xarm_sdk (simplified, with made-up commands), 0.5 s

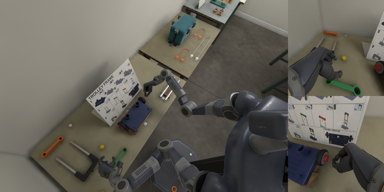R 573 -191 54, -26 61 -75, 95 4 -30, 0, tips 14 37 123, 18 49 125, 7 44 68, -10 41 61, -22 40 55. L 494 332 91, 34 -54 -77, -84 -55 1, 27, tips 16 -18 124, 15 -76 125, 7 -44 74, -10 -40 66, -21 -39 59. Base. Camera 345 329 1016, 21 -45 -87, -81 -57 10
right.set_servo_cartesian([572.9, -191.4, 53.7, -158.5, -36.1, 79.6])
right.set_gripper_position(0)
right.move_thumb(14.1, 37.4, 122.8)
right.move_index(18.5, 48.6, 124.8)
right.move_middle(6.5, 43.6, 68.3)
right.move_ring(-10.3, 41.2, 60.7)
right.move_little(-21.6, 39.8, 54.9)
left.set_servo_cartesian([494.0, 332.1, 90.9, 179.6, -39.5, -56.7])
left.set_gripper_position(240)
left.move_thumb(15.5, -17.6, 124.3)
left.move_index(15.0, -75.8, 124.9)
left.move_middle(6.5, -43.6, 74.1)
left.move_ring(-9.8, -40.4, 65.7)
left.move_little(-21.2, -38.6, 59.1)
base.move(0.0, 0.0, 0.0)

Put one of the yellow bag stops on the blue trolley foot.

right.set_servo_cartesian([519.8, -275.1, 66.0, -173.7, -24.7, 86.9])
right.move_thumb(14.8, 41.2, 121.7)
right.move_index(18.3, 50.9, 124.4)
right.move_middle(6.5, 43.6, 68.4)
right.move_ring(-10.5, 41.4, 60.6)
right.move_little(-20.6, 39.8, 55.5)
left.set_servo_cartesian([535.3, 327.3, 79.0, 179.7, -39.4, -74.3])
left.set_gripper_position(237)
left.move_thumb(15.6, -17.7, 124.3)
left.move_index(15.1, -75.2, 124.9)
left.move_middle(6.6, -43.5, 73.6)
left.move_ring(-9.8, -40.4, 65.9)
left.move_little(-21.6, -38.9, 58.2)
base.move(0.0, 0.1, 0.0)
